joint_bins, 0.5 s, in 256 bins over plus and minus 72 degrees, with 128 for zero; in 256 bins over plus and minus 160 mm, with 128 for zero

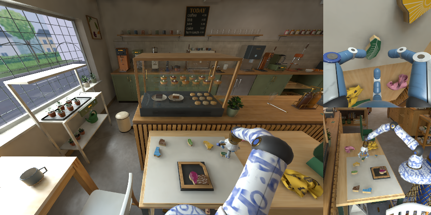R joints 50 52 23 80 -29 40 14, 553 -359 860, 18 -14 -97, 83 -50 22, 54, tips 0 -35 136, 30 17 136, -31 18 136. Torso joints 535. Base. Camera 30 150 1582, 85 -1 -52, -1 -100 0

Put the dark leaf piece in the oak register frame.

123 145 129 97 134 161 120 98 128 128 128 128 128 128 128 128 128 128 128 128 128
